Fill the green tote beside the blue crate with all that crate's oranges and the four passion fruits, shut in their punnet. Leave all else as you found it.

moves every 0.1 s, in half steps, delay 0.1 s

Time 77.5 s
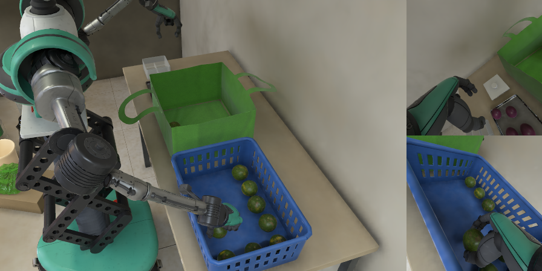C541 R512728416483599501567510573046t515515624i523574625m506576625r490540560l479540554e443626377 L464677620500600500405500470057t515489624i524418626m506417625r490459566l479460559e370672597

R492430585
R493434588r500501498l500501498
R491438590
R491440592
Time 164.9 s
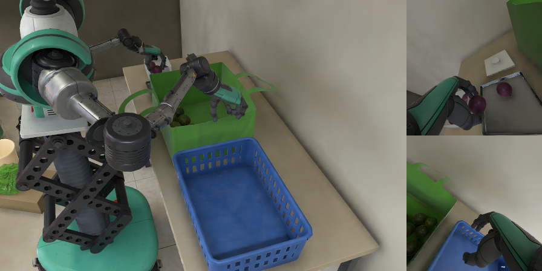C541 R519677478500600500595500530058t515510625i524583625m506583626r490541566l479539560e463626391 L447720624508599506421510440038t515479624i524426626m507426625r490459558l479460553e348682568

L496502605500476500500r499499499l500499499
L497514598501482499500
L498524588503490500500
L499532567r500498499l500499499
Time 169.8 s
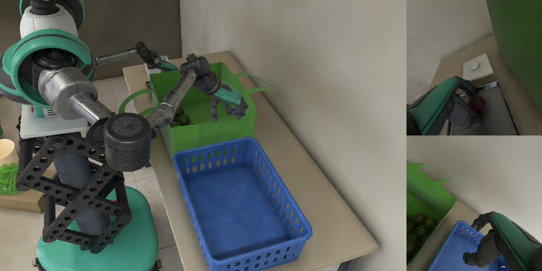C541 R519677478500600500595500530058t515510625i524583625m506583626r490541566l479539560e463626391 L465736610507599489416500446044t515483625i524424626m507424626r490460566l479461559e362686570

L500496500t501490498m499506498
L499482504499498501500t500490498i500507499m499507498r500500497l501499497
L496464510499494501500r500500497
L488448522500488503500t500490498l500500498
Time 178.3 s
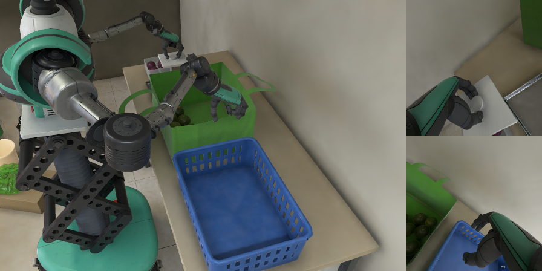C541 R519677478500600500595500530058t515510625i524583625m506583626r490541566l479539560e463626391 L460719653500600500405500469035t515478624i524428625m506428625r490458556l478459551e370673596

L433500550
L448498536
L472498518
L492500506
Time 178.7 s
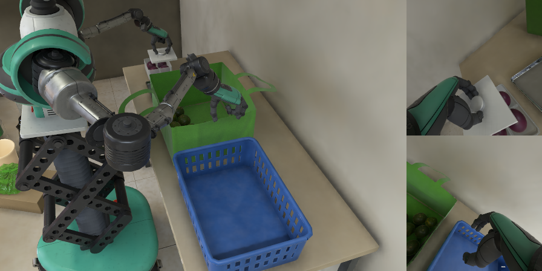C541 R519677478500600500595500530058t515510625i524583625m506583626r490541566l479539560e463626391 L449719661500600500405500469035t515478624i524428625m506428625r490458556l478459551e365671597

hold
hold
L492504482500498500500
L484510464500496500500
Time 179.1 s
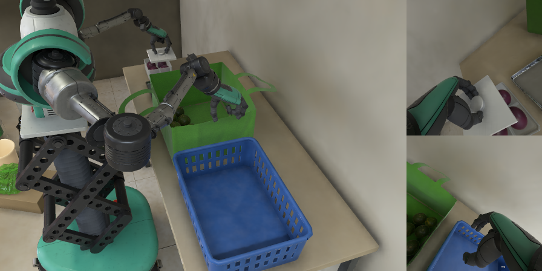C541 R519677478500600500595500530058t515510625i524583625m506583626r490541566l479539560e463626391 L448719660500600500405500469035t515478624i524428625m506428625r490458556l478459551e364671597

L480514457
L483514460500498500500
L488514475
L497514492
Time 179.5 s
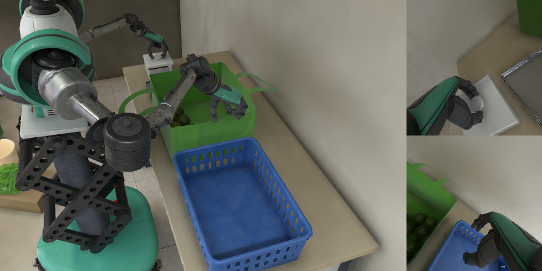C541 R519677478500600500595500530058t515510625i524583625m506583626r490541566l479539560e463626391 L445722653500600500406500467035t515478624i524428625m506428625r490458556l478459551e358673592

L500514500
L500516500
hold
hold
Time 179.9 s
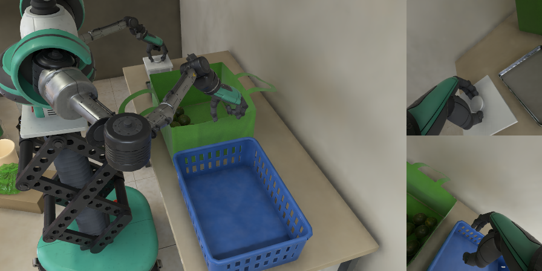C541 R519677478500600500595500530058t515510625i524583625m506583626r490541566l479539560e463626391 L444725652500600500406500467035t515478624i524428625m506428625r490458556l478459551e358674591

L500500500
hold
hold
hold
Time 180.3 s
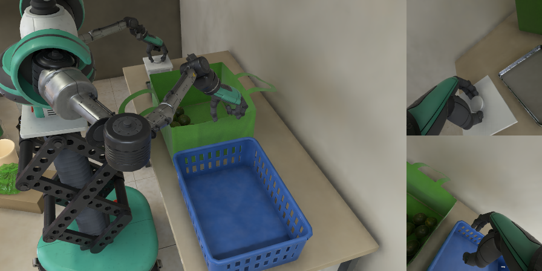C541 R519677478500600500595500530058t515510625i524583625m506583626r490541566l479539560e463626391 L445725652500600500406500467035t515478624i524428625m506428625r490458556l478459551e358674591

hold
hold
hold
L500504500
L500510500t502492499m500503499r499499499
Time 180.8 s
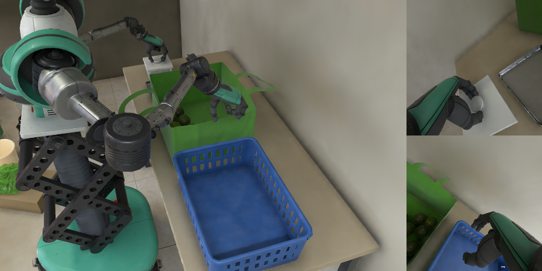C541 R519677478500600500595500530058t515510625i524583625m506583626r490541566l479539560e463626391 L445725652500600500406500467035t515478624i524428625m506428625r490458556l478459551e358674591

L500516500
L499520499
L499526499
L499532499
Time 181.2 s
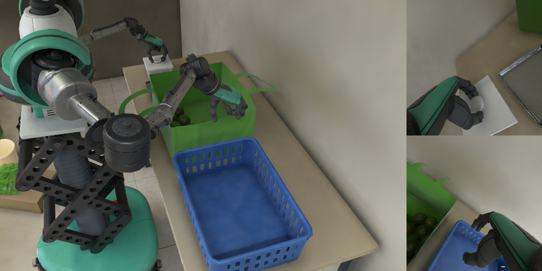C541 R519677478500600500595500530058t515510625i524583625m506583626r490541566l479539560e463626391 L445726652501600501406501467034t515478624i524428625m506429625r490457556l478459551e359674591

L499534499t500492499
L499536499
hold
L496536499
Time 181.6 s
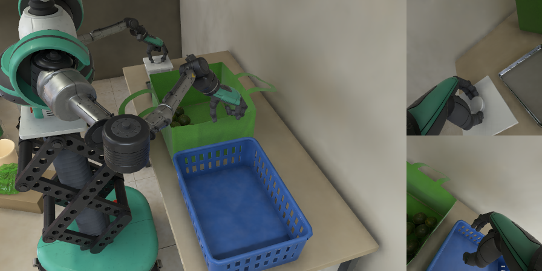C541 R519677477500600500595500530058t515510625i524583625m506583626r490541566l479539560e463626391 L445726652500600500406501467035t515479624i524430625m506430625r490457556l478459551e359674591

hold
hold
L499506501t501485497i499505499m500504499r500500501
L496506499t501478495i499509499m500507498
L499502499i499511498m500509497
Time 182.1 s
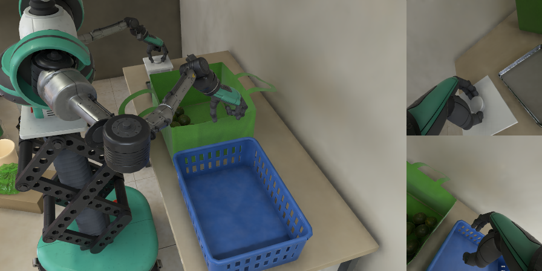C541 R519677478500600500595500530058t515510625i524583625m506583626r490541566l479539560e463626391 L445726653500600500406500467034t515478624i524429625m506429625r490457556l478459551e359674591

L497496497
L499488499r500500499
L500480500t502480495
L500484500
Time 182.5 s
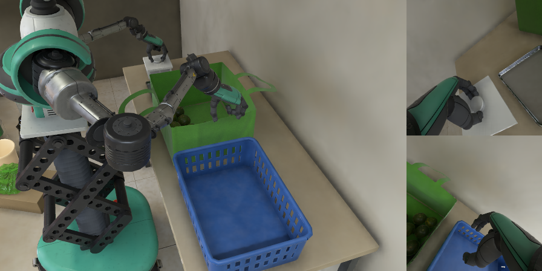C541 R519677478500600500595500530058t515510625i524583625m506583626r490541566l479539560e463626391 L445725652500600500406500467033t515477624i524429625m506429625r490457556l478459551e358674591

hold
hold
L500496500
L501492499
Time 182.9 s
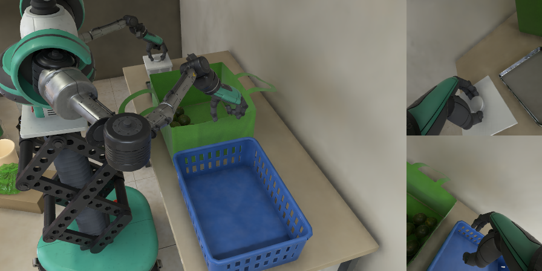C541 R519677478500600500595500530058t515510625i524583625m506583626r490541566l479539560e463626391 L444724652500600500406500467033t515477624i524429625m506429625r490457556l478459551e358674591

L504468493
L509442484
L520418469
L531408455
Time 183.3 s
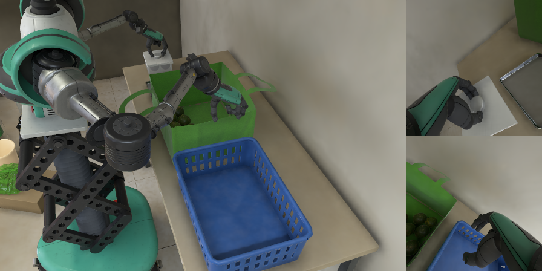C541 R519677478500600500595500530058t515510625i524583625m506583626r490541566l479539560e463626391 L446715650500600500406500467033t515477624i524429625m506429625r490457556l478459551e357673592

L539410446
L543416439
L545420436
L547426431
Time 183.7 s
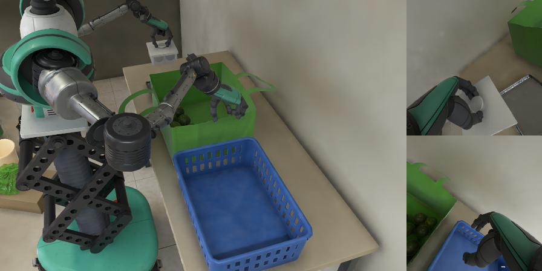C541 R519677478500600500595500530058t515510625i524583625m506583626r490541566l479539560e463626391 L455695636500600500406500467033t515477624i524429625m506429625r490457556l478459551e359670595

L551432427
L553436424
L553440421
L555446420500502500500
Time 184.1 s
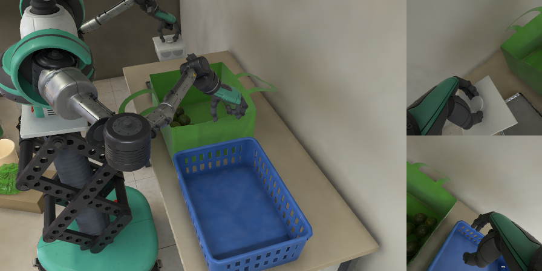C541 R519677478500600500595500530058t515510625i524583625m506583626r490541566l479539560e463626391 L467681620500600500406500467033t515477624i524429625m506429625r490457556l478459551e368669600

L557452417
L559458415
L560462414e583502495
L561468412499502499500e587504485
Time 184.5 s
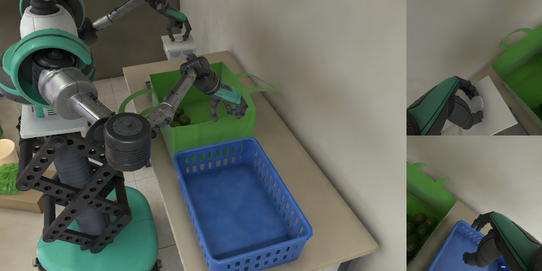C541 R519677478500600500595500530058t515510625i524583625m506583626r490541566l479539560e463626391 L479672602500600500405500468033t515477624i524429625m506429625r490457556l478459551e383668602

L563474411e588504478
L564480409
L564488409500502500500t503480495
L563498411
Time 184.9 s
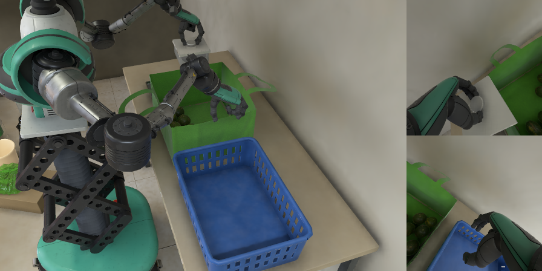C541 R519677478500600500595500530058t515510625i524583625m506583626r490541566l479539560e463626391 L493668583499600500405499469033t515477624i524429625m506429625r490457556l478459551e402668596

L560520414
L555542423499502499500
L540570444
L524594468
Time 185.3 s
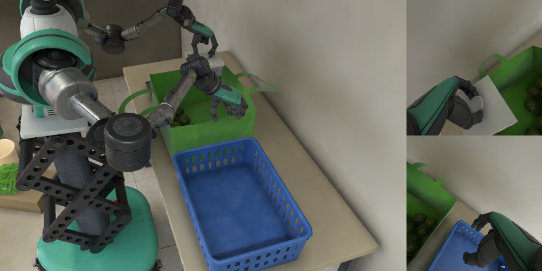C541 R519677478500600500595500530058t515510625i524583625m506583626r490541566l479539560e463626391 L504677567499600500405499470033t516477624i524429625m506429625r490457556l478459551e412670587

L511608485
L503610497
L497608503
L496606504
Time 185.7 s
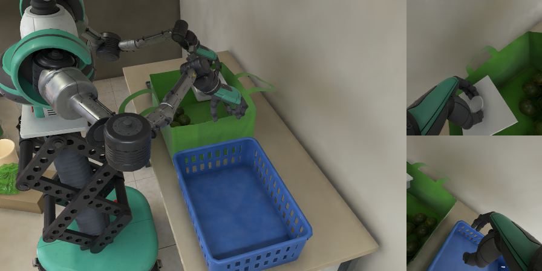C541 R519677478500600500595500530058t515510625i524583625m506583626r490541566l479539560e463626391 L506697565499600500405499470033t516477624i524429625m506429625r490457556l478459551e407675584

L496596504
L494584503
L496570502
L499558501
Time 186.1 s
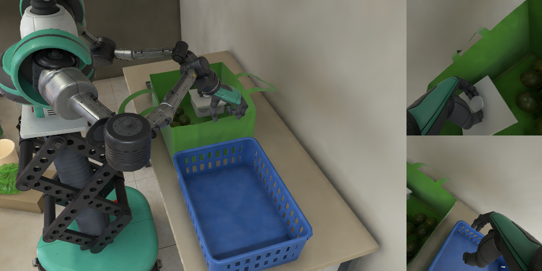C541 R519677478500600500595500530058t515510625i524583625m506583626r490541566l479539560e463626391 L506719566499600500405499470033t516477624i524429625m506429625r490457556l478459551e400679581

L500544500e494502497
L499532501
L499516501
hold
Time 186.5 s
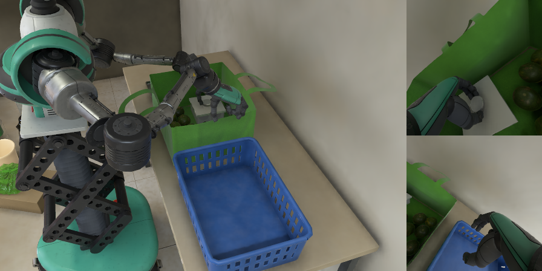C541 R519677478500600500595500530058t515510625i524583625m506583626r490541566l479539560e463626391 L506726566500600500405500470033t516477624i524429625m506429625r490457556l478459551e399680581

hold
hold
hold
hold
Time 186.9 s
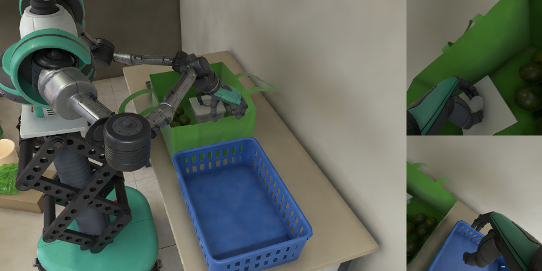C541 R519677478500600500595500530058t515510625i524583625m506583626r490541566l479539560e463626391 L506726566500600500405500470033t516477624i524429625m506429625r490457556l478459551e399680581

hold
hold
hold
hold
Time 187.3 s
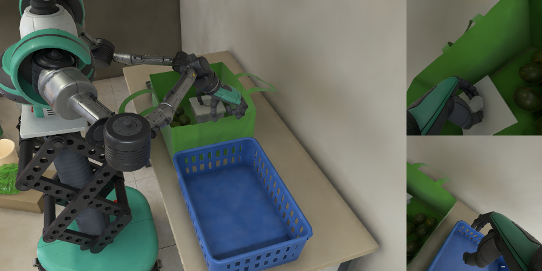C541 R519677478500600500595500530058t515510625i524583625m506583626r490541566l479539560e463626391 L506726566500600500405500470033t516477624i524429625m506429625r490457556l478459551e399680581

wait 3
L497506500t501486497i499508498m500506498
Lt500496500i500502500m500502500
Lt500501500i500499500m500499500
L497504500t500501500i500498500m500499500
Lt500502500i500498500m500498500
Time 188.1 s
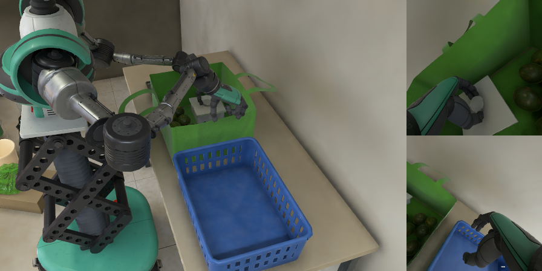C541 R519677478500600500595500530058t515510625i524583625m506583626r490541566l479539560e463626391 L506726566500600500405500470035t516479624i524428625m506428625r490457556l478459551e399680581

L497498500t500502500i500497500m500497500
L497478500t500507500i500493500m500493500r500501502l500501501
L499452499t500507500i500491500m500492500r500500504
L499426499i499495500m500495500r500501503l501502505
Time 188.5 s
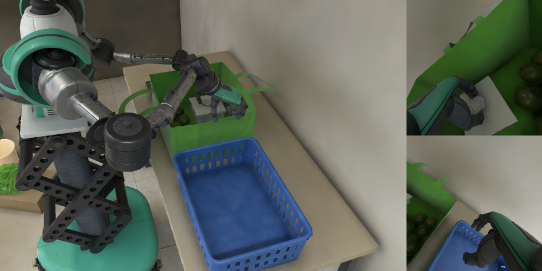C541 R519677478500600500595500530058t515510625i524583625m506583626r490541566l479539560e463626391 L506721566500600500405500470048t515484624i524422625m506422625r490458558l478459552e400679582

L496410499r500502506l501501504
L490400499r500502505
L489398498r500501505l500500502
L487396496r500500502l500500502
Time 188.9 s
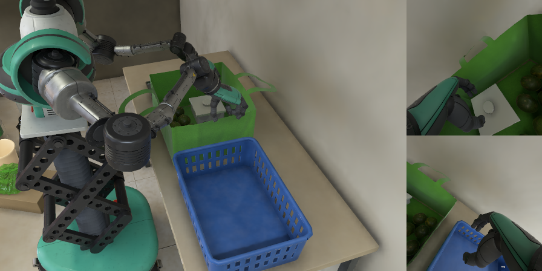C541 R519677478500600500595500530058t515510625i524583625m506583626r490541566l479539560e463626391 L504701565500600500405500470052t516487624i523420625m506420625r490460564l479461556e402677585

L487398496r500500502
L487408496l500500502
L488424495e527480512
L493454496
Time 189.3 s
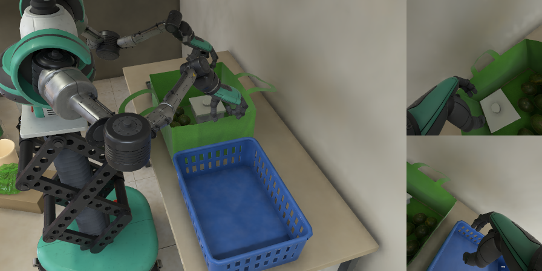C541 R519677478500600500595500530058t515510625i524583625m506583626r490541566l479539560e463626391 L501683565500600500405500470052t516487624i523420625m506420625r490460566l478461558e406674586

Ll501500501
hold
hold
hold
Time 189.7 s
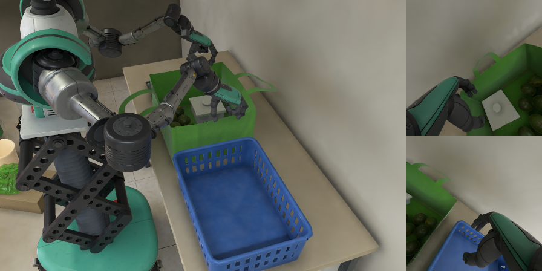C541 R519677478500600500595500530058t515510625i524583625m506583626r490541566l479539560e463626391 L501679564500600500405499470052t516487624i523420625m506420625r490460566l479461559e409672587

hold
L501500501
hold
hold
